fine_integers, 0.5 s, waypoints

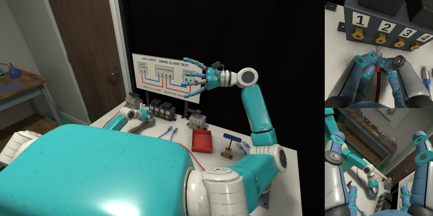R 426 -139 449, -5 100 -7, 99 4 -14, 126, tips 0 -73 123, 72 0 123, 0 72 123, -72 0 123. L 667 120 50, 74 -39 -55, 28 -56 78, 4, tips 0 1 119, 6 0 122, 0 -16 121, -14 0 122. Base. Camera -183 -222 719, 80 24 -55, 27 -96 -4
42604,-13864,44948,-12959,-11744,-10386,12610,0,-7256,12321,7236,0,12328,0,7237,12328,-7237,0,12328,66719,12016,5025,21312,7907,8175,383,0,110,11923,589,0,12223,0,-1613,12114,-1422,0,12182,0,0,0

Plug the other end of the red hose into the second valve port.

42588,-13859,44955,-12955,-11752,-10393,12610,0,-7253,12323,7235,0,12329,0,7235,12329,-7235,0,12329,67661,11460,5376,21462,7171,7825,0,0,-1899,10217,-2914,0,8720,0,1788,9460,1984,0,9280,1,-1,5
